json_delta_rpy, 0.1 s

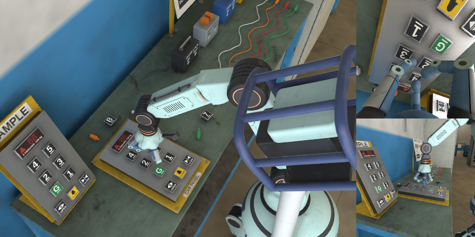R 425 106 76, 0 0 -100, 2 100 0, 13, tips 0 -6 150, 16 10 108, -16 9 108. Base. Camera 11 674 1263, 28 -51 -81, -86 -50 2

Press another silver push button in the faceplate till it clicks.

{"arm": {"position": {"x": -0.3, "y": 9.5, "z": -8.5}, "grip": 0.07}}
